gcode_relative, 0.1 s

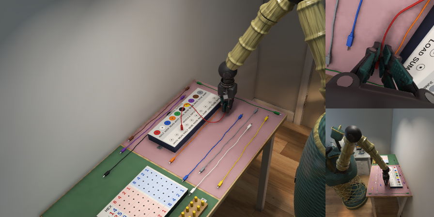R 589 -405 41, 0 -4 -100, 99 -10 1, 10. Base. Camera 189 974 1270, 37 -67 -65, -90 -42 -9

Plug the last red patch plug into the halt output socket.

G91 G1 X9.5 Y8.8 Z16.9 A3.5 B-0.1 C-0.5 S0.0
